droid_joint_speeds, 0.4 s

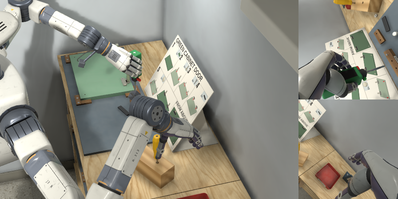R joints 9 83 27 115 84 -92 22, 435 -448 346, 0 0 -100, 100 0 0, 96, tips 15 -12 123, 21 106 124, 4 106 125, -13 107 122, -28 104 102. L joints 104 49 -108 113 60 -33 -18, 607 117 225, 72 11 -69, -9 99 7, 36, tips 18 -19 124, 21 -71 126, 4 -69 125, -13 -67 121, -28 -66 109. Torso joints 700. Base. Camera -156 -1297 1328, 40 68 -61, 86 -51 0

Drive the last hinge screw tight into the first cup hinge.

[0.00, 0.00, 0.00, 0.00, 0.00, 0.00, 0.00, 0.00, 0.000, 0.000, 0.000, 0.000, 0.000, 0.000, 0.000, 0.000, 0.000, 0.000, 0.000, 0.000, 0.000, 0.000, 0.000, -0.22, -0.16, 0.07, 0.00, -0.34, -0.05, 0.25, 0.78, 0.000, -0.003, -0.001, 0.000, 0.000, 0.000, 0.000, 0.000, 0.000, 0.000, 0.000, 0.000, 0.000, 0.000, 0.000, 0.000, 0.000, 0.000, 0.000]
